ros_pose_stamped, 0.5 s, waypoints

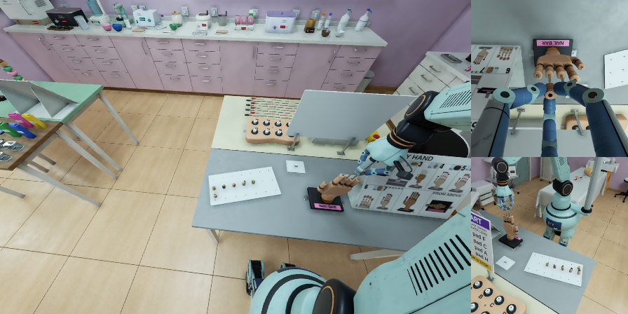R 376 -212 286, -1 0 -100, 51 86 -1, 12, tips 0 -13 145, 13 7 146, -12 7 146. Base. Camera 45 216 763, 59 5 -81, 9 -100 0
pose: {position: {x: 0.3759, y: -0.2117, z: 0.2857}, orientation: {x: -0.266, y: -0.964, z: 0.003, w: 0.004}}
gripper: {position: 0.0120}
thumb: {thumb_x: 0.0000, thumb_y: -0.0135, thumb_z: 0.1454}
index: {index_x: 0.0129, index_y: 0.0074, index_z: 0.1460}
middle: {middle_x: -0.0118, middle_y: 0.0069, middle_z: 0.1459}
base: {forward: 0.0000, left: 0.0000, turn_left: 0.000}

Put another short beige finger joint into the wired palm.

pose: {position: {x: 0.3758, y: -0.2121, z: 0.2586}, orientation: {x: -0.266, y: -0.964, z: 0.003, w: 0.004}}
gripper: {position: 0.0002}
thumb: {thumb_x: 0.0000, thumb_y: -0.0050, thumb_z: 0.1410}
index: {index_x: 0.0023, index_y: 0.0007, index_z: 0.1401}
middle: {middle_x: -0.0013, middle_y: 0.0005, middle_z: 0.1400}
base: {forward: 0.0000, left: 0.0001, turn_left: 0.000}
